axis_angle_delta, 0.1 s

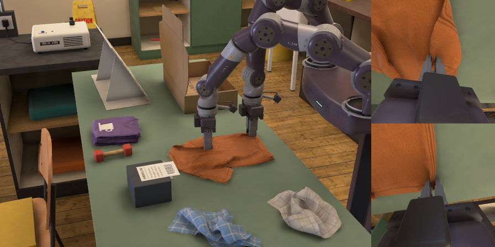R 328 -89 16, -3 -1 -100, 15 -99 1, 13. L 499 -11 17, -2 0 -100, -7 -100 0, 12. Base. Camera 678 1335 815, -7 -88 -47, -100 8 -1

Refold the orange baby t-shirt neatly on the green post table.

right position: 0.0 0.3 0.0; rotation: 0.34 0.94 0.00 0.1; gripper: 0.9
left position: 0.0 -0.3 -0.1; gripper: 0.8
base: 0.0 0.0 0.0
